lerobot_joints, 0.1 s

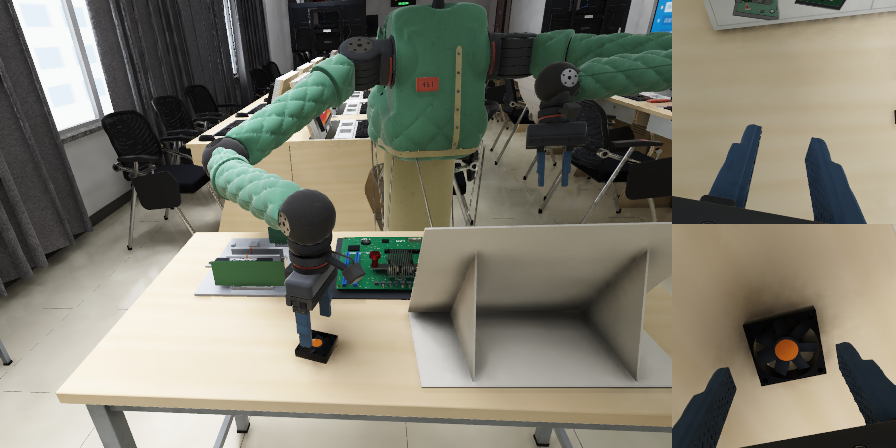R joints 59 47 -59 85 -112 95 -36, 870 -384 855, 0 -1 -100, 93 -38 1, 76. L joints 91 51 -94 135 -115 81 -117, 619 133 1006, 39 -8 -92, -38 -92 -8, 34. Torso joints 675. Base. Camera 1452 -335 1325, -90 -1 -43, 2 100 -5
{"right_j1.pos": 59.1, "right_j2.pos": 46.8, "right_j3.pos": -59.0, "right_j4.pos": 85.3, "right_j5.pos": -112.0, "right_j6.pos": 94.8, "right_j7.pos": -36.2, "right_grip.pos": 69, "left_j1.pos": 90.9, "left_j2.pos": 51.3, "left_j3.pos": -94.2, "left_j4.pos": 135.2, "left_j5.pos": -115.2, "left_j6.pos": 80.6, "left_j7.pos": -116.8, "left_grip.pos": 31, "t1.pos": 675.4, "forward.pos": 0.0, "left.pos": 0.0, "turn_left.pos": 0.0}

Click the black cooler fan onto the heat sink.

{"right_j1.pos": 58.6, "right_j2.pos": 46.5, "right_j3.pos": -59.2, "right_j4.pos": 84.6, "right_j5.pos": -112.2, "right_j6.pos": 94.1, "right_j7.pos": -36.2, "right_grip.pos": 69, "left_j1.pos": 90.9, "left_j2.pos": 51.3, "left_j3.pos": -94.1, "left_j4.pos": 135.2, "left_j5.pos": -115.1, "left_j6.pos": 80.6, "left_j7.pos": -116.9, "left_grip.pos": 31, "t1.pos": 675.4, "forward.pos": 0.0, "left.pos": -0.1, "turn_left.pos": 0.0}
